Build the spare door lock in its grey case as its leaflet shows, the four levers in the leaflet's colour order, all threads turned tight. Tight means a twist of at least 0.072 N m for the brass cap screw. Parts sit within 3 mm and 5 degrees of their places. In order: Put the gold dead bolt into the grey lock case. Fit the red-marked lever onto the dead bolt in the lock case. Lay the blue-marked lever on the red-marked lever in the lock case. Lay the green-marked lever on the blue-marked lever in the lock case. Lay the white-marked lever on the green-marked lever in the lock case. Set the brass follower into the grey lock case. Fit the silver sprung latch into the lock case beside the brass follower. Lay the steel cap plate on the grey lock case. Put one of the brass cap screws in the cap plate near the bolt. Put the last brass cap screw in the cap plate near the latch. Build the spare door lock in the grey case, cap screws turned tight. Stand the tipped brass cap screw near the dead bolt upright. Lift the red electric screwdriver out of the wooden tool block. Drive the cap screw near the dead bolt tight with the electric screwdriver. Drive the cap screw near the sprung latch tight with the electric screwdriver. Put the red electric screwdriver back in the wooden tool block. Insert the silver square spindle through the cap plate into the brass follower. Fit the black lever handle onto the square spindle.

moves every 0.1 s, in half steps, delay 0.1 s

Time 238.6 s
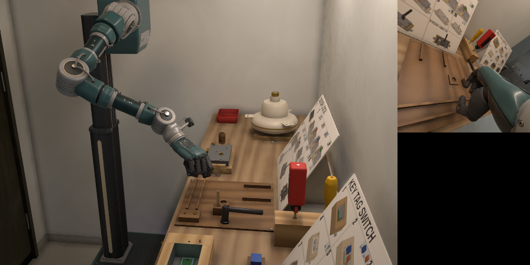C520 R499652567514598483573478435010t517529606i517565608m506543574r490541566l479539560e398574600

R484520396515524510500
R486522395516520512500
R487526409516516512500
R488522424515512510500
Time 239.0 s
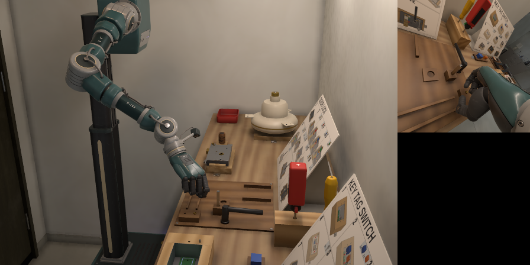C520 R496657545504600493563492423010t517529606i517565608m506543574r490541566l479539560e409568594

R491516452510508506500
R495506480
hold
R496498505500500500500
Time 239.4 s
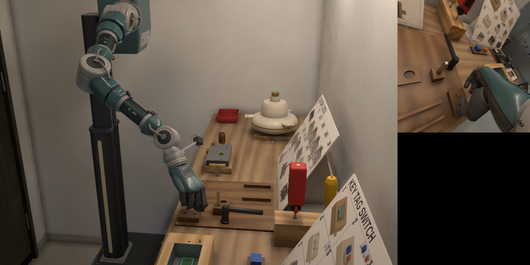C520 R494660536501600499560499420010t517529606i517565608m506543574r490541566l479539560e417570593

hold
hold
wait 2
R499496505
R498496508
